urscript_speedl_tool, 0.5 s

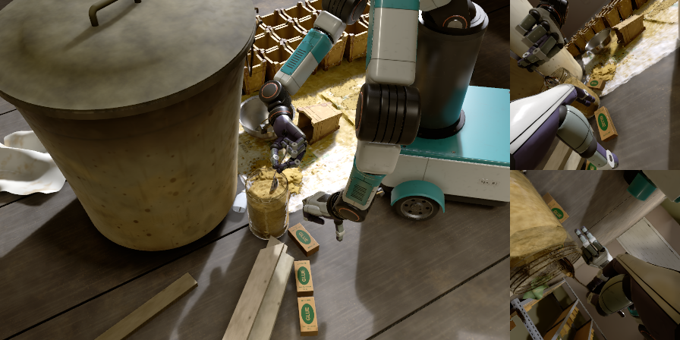R 17 952 914, -43 -2 -90, 85 32 -41, 0, tips 16 41 121, 24 54 121, 6 55 122, -8 29 64, -17 31 56. L 128 1087 840, 0 100 0, 61 0 -79, 93, tips 15 10 122, 24 -103 119, 7 -105 122, -9 -31 78, -18 -32 70. Camera 1204, -3 72 69, 100 4 0

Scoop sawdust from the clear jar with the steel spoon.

speedl(in_tool([-0.009, -0.015, -0.002, 0.03, -0.01, 0.14]), a=5) # right
rq_move(255) # right
set_thumb([0.000, 0.000, 0.000]) # right
set_index([0.000, 0.000, 0.000]) # right
set_middle([0.000, 0.000, 0.000]) # right
set_ring([0.000, 0.000, 0.000]) # right
set_little([0.000, 0.000, 0.000]) # right
speedl(in_tool([-0.002, -0.004, 0.000, 0.00, 0.00, 0.00]), a=5) # left
rq_move(0) # left
set_thumb([0.000, 0.000, 0.000]) # left
set_index([0.000, 0.000, 0.000]) # left
set_middle([0.000, 0.000, 0.000]) # left
set_ring([0.000, 0.000, 0.000]) # left
set_little([0.000, 0.000, 0.000]) # left
